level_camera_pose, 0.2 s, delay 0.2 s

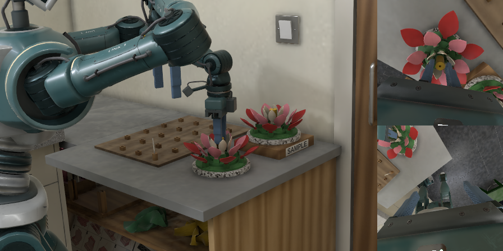R -69 324 1418, 0 100 0, 36 0 -93, 110. L 56 523 1638, -1 100 1, 33 0 95, 28. Base. Camera 1472, -2 28 96, 100 6 0
R483581604500600500536500407110 L514631659499600501533500595028 B500500500

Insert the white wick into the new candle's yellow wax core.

L511625661
